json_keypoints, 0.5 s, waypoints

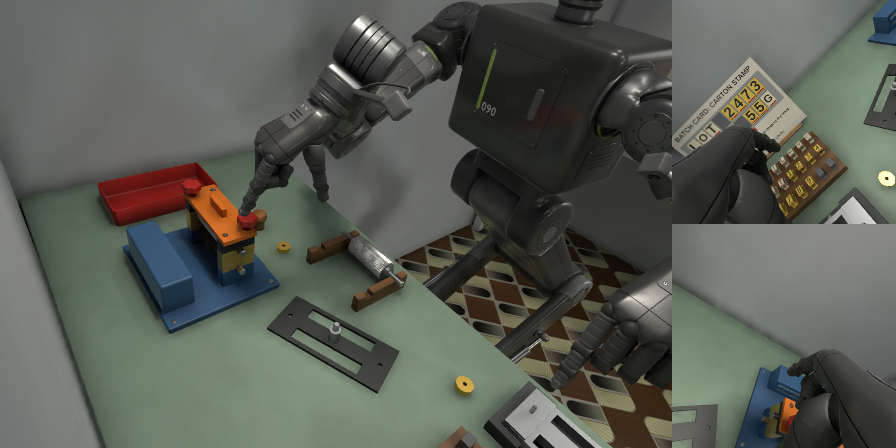R 517 31 212, 0 0 -100, 100 0 0, 72, tips 15 -12 123, 16 105 124, 6 44 74, -10 40 66, -21 39 60. L 320 389 214, 0 0 -100, -100 0 0, 72, tips 15 12 123, 16 -105 124, 6 -44 74, -10 -40 66, -21 -39 59. Base. Camera 725 467 544, -45 -66 -60, -87 47 14
{"right": {"points": [517.5, 31.5, 332.4, 471.4, 31.2, 212.5, 563.4, 31.1, 212.4], "thumb": [15.1, -12.3, 123.0], "index": [15.5, 105.5, 123.8], "middle": [5.9, 43.8, 74.4], "ring": [-9.9, 40.1, 66.3], "little": [-21.1, 39.1, 60.0]}, "left": {"points": [319.7, 389.7, 333.6, 273.7, 389.5, 213.7, 365.6, 389.5, 213.6], "thumb": [15.1, 12.3, 123.0], "index": [15.5, -105.5, 123.8], "middle": [5.9, -43.7, 74.3], "ring": [-10.0, -40.0, 66.4], "little": [-21.0, -38.6, 59.3]}, "base": [0.0, 0.0, 0.000]}

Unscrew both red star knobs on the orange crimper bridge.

{"right": {"points": [550.9, -41.6, 333.3, 520.1, -44.7, 213.5, 580.8, -38.6, 213.2], "thumb": [15.3, 9.6, 124.3], "index": [15.6, 82.1, 125.1], "middle": [5.9, 43.8, 74.2], "ring": [-10.0, 40.3, 66.2], "little": [-21.4, 39.2, 60.2]}, "left": {"points": [357.3, 318.7, 335.0, 326.5, 323.4, 215.1, 386.8, 313.7, 214.8], "thumb": [15.3, -9.6, 124.3], "index": [15.6, -82.1, 125.1], "middle": [5.9, -43.7, 74.2], "ring": [-10.0, -40.1, 66.0], "little": [-20.7, -38.6, 59.3]}, "base": [-0.1, -0.3, 0.000]}
